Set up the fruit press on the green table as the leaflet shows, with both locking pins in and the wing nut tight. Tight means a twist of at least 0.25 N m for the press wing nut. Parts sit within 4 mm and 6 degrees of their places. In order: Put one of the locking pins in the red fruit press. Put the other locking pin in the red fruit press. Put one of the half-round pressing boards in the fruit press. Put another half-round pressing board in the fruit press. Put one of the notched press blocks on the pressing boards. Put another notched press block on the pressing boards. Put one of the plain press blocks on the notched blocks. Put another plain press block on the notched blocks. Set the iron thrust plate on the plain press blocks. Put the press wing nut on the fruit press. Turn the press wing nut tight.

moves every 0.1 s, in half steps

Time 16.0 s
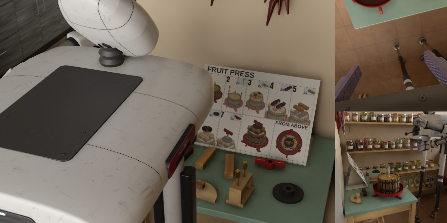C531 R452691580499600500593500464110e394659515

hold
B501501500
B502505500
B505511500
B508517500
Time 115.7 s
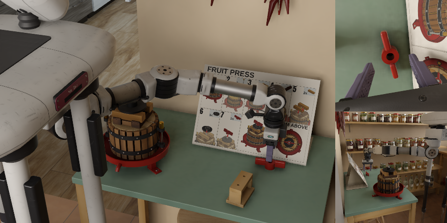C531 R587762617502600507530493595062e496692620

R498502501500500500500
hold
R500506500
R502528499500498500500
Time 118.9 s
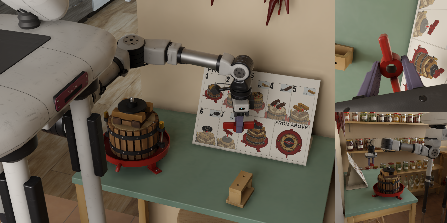C531 R558738622501600505502495600036e468673642

R391426512497468502500
R389428513497468499500
R389430513497468499500e389460524
R386434512496466500500
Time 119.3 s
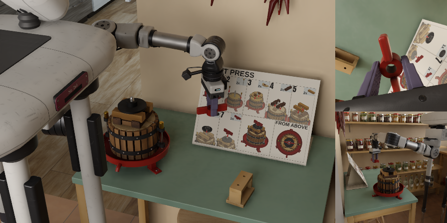C531 R533721625500600504477496597036e445663649

R383442514496466500500
R381448515497466499500
R379454519498466501500
R376460523497468502500
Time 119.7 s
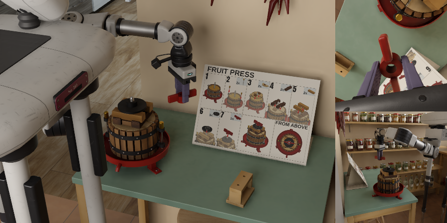C531 R508711628500600502454498589036e419656649

R375470525497470499500
R375480528497474499500e364508471
R380490529497482499500e373520466
R390498530498490501500e385526464
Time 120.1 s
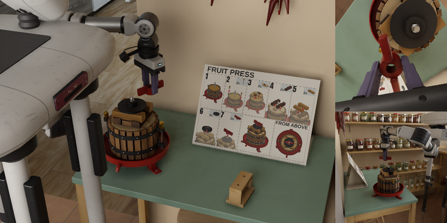C531 R482706634500600501438500579036e391657643

R412506524
R437510519
R467508511
hold
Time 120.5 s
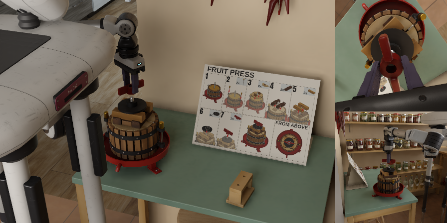C531 R468708638500600500437500578036e378661637

hold
hold
R501512502
R502524503
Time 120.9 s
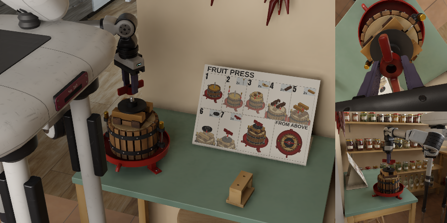C531 R468709638500600500437500578036e378661638

R501522502
R501512502
R500508500
R500508500499506498500
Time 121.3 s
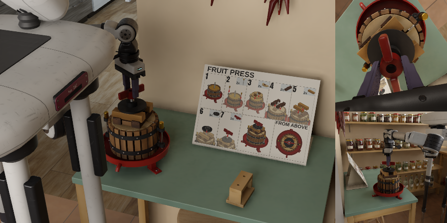C531 R468713639500600500437500578036e378663638

R500504500499528498500
R500502500500552500500
R500502500500576500500
R500502500500588500500
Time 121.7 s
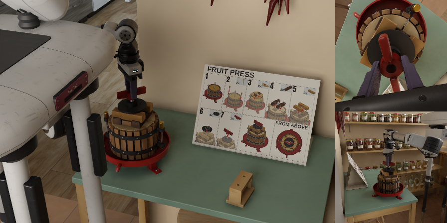C531 R468714639500600500467500594036e378667640

R500498500500580500500
R500494500500562500500e500512504
R500492500500534500500
hold
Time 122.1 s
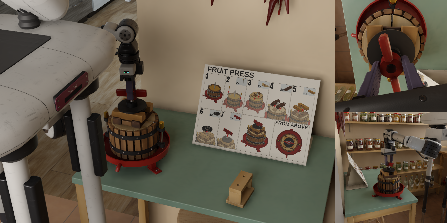C531 R468714639500600500512500599035e378671641

hold
R500498500
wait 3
R500500500500500500540
R500500500500500500540
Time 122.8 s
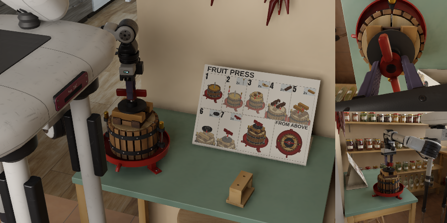C531 R468714639500600500512500599035e378671641

R500500500500500500540
R500500500500500500540
R499500498500500500540
R499500498500500500540
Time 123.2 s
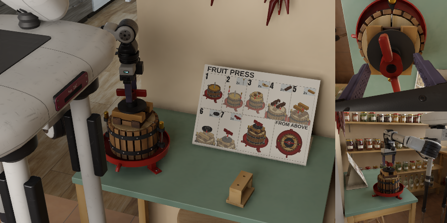C531 R468714638500600500512500599075e378671641

R500500500500500500529
hold
hold
hold
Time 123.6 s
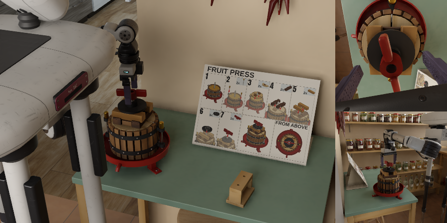C531 R468714639500600500512500599105e378671641

R502500499
R518500487500498500500
R541500471500496500500
R552500450500492500500
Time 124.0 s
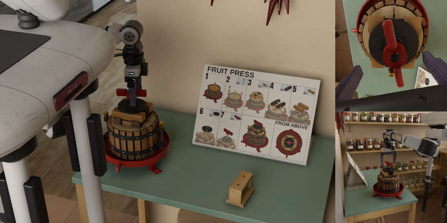C531 R472714636500600500511500599105e383670643

R547500435500490500500
R524498418499490498500
R494498408499488498500
R456500422499486498500
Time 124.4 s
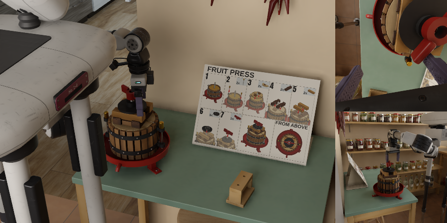C531 R476714617500600500502500600105e390664645

R425500452500486500500
R416500499500486500500
R422500542498488501500
R452500575498488501500
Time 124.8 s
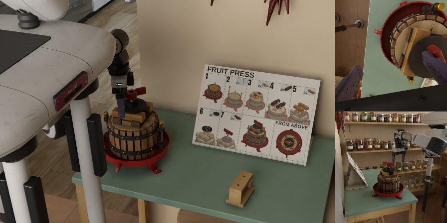C531 R460714619500600500492500600105e373668637

R491500594500486500500
R539502589500486500500
R577502566501486502500e574488547
R597502522501486502500
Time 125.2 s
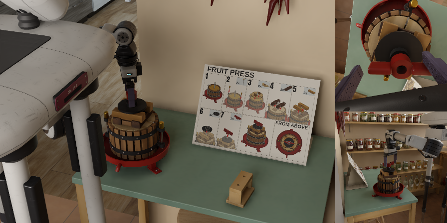C531 R467714635500600500483501599105e377669640

R601500477500486500500
R574498437502488499500
R538498412502488499500
R491498410502488499500
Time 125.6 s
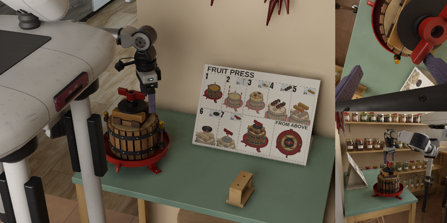C531 R482714622500600500473500596105e394662646

R452500426499488498500
R421500465499486498500
R411500507499486498500
R427500550498486501500
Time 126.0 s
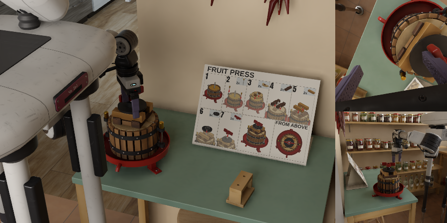C531 R466714617501600500463500593105e380663640

R457502584498486501500
R503502596499486503500
R545502587501488502500e542502528
R580500557501488502500
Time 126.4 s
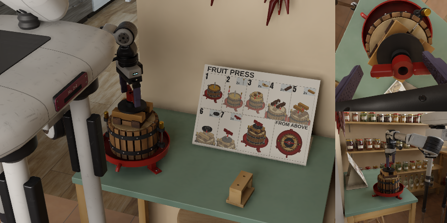C531 R467714634500600500456500590105e377666639

R599500518500486500500
R592500471502486499500
R570500433502488499500
R527500412502488499500
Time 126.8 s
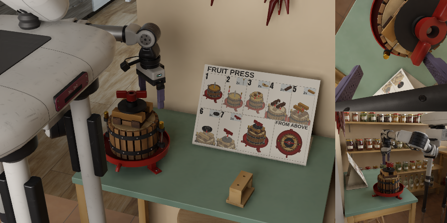C531 R486714628500600500446500584105e396661646

R485498411500488500500
R442498437499486498500
R415500471499486498500
R413502519500486500500
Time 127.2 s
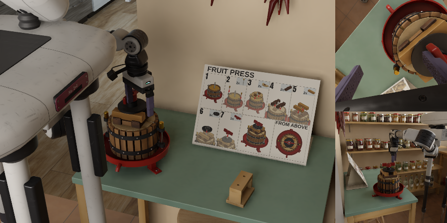C531 R473714617500600500438500578105e388658642

R429500561500488500500
R469500588498488501500e451530485
R507502598498486501500e502518508
R554502582501486502500e552496529
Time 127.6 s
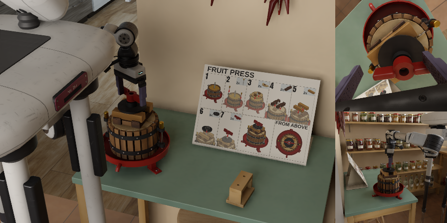C531 R470714635501600499431501572105e378664638

R584502555501486502500e586484539
R597500507501486502500e600478538
R592500466502488499500
R560500429502488499500
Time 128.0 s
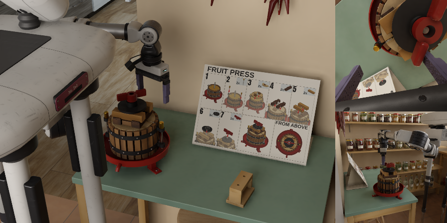C531 R487714636500600500425500566105e396660646

R521500411500488500500e533490508
R473498419499488498500e490518503
R435498441499486498500e447526492
R414500484500486500500e411522476
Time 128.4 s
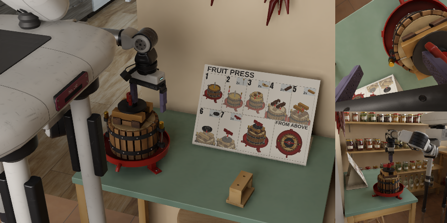C531 R481714620500600500418500557105e396661646

R411500527500486500500e400524464
R438500567500486500500
R470502595500486500500
R516502597498488501500
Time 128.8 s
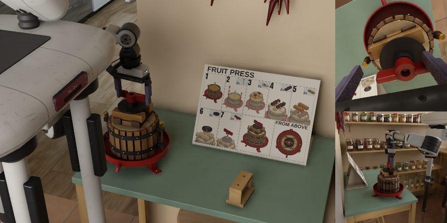C531 R470715635501600500413501549105e380665640

R556502583499488503500
R568502548501490502500
R556502511503492501500
R513502499
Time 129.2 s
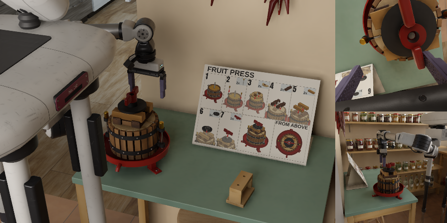C531 R481715643500600499410500543105e391664645

R469504502
R437506491
R424508471e422496458
R445506470
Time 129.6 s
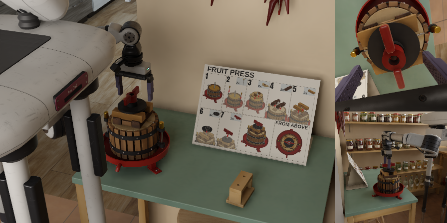C531 R471716641500600500410500543105e380664640

R477502486
hold
hold
R500500500500500500460
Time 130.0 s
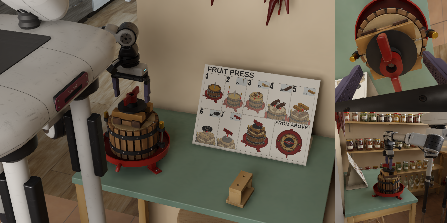C531 R468716639500600500410500543105e377664638

R499500498500500500460
R500500500500500500460
hold
hold
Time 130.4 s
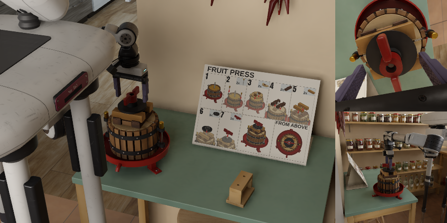C531 R468716639500600500410500543094e377664638

R500500500500500500460
R500500500500500500460
R500500500500500500460
R500500500500500500460
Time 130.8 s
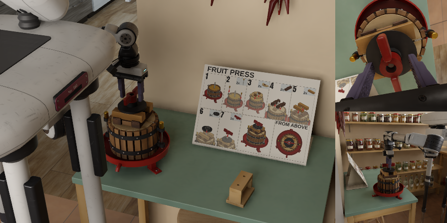C531 R468716639500600500410500543052e377664638

R500500500500500500460
R500500500500500500460
R500500500500500500490
R500500500500502500490
R500500500500522500490
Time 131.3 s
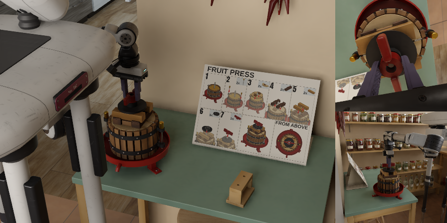C531 R468716639500600500410500543035e377664638

R500500500500548500500
R500500500500568500500
R500500500500578500500
R500500500500582500500
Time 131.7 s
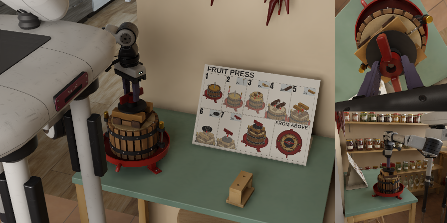C531 R468717639500600500437500578035e378669640

R500500500500582500500
R500500500502576499500
R500500500502572499500e498506501
R500500500500566500500e499494498
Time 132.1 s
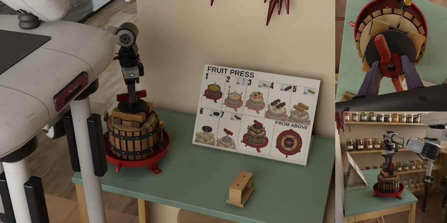C531 R468717639500600501488499599035e378673642

R500500500500560500500
R500500500500540500500
R500500500500518500490
R500500500500506500490
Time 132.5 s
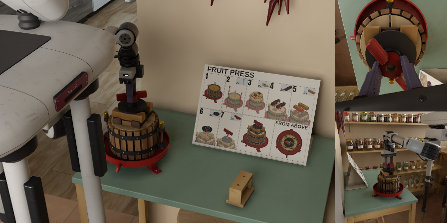C531 R468717639500600500517500599033e378674642

R500500500500502500490
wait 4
R500500500500516500500
R500500500500528500500
R500500500500526500500
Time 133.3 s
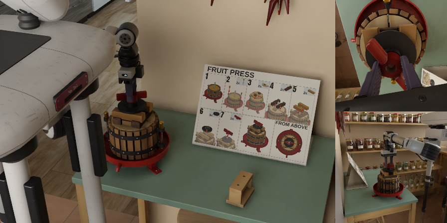C531 R468717639500600500524500597033e379675642

hold
hold
R500500500500506500523
hold
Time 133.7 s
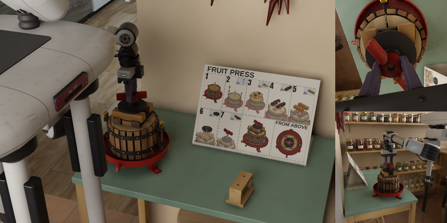C531 R468717639500600500528500596033e379675642

hold
hold
hold
hold
R500498500
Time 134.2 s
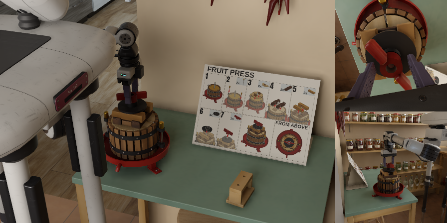C531 R468717639500600500530500595056e379675642

R500482500e498468492
R500460500e495442484
R500432500e500438484
R498416501
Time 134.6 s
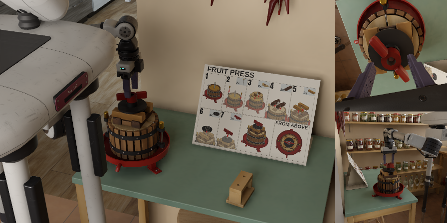C531 R468709639500600500531500595056e378666640

R499412503
R499420503
R500438500
R500458500
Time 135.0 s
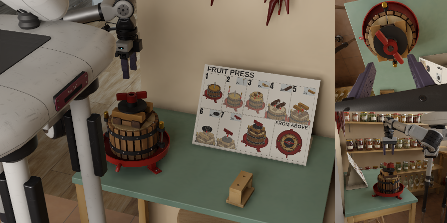C531 R468692639500600500531500595056e380659638

R500478500
hold
hold
hold
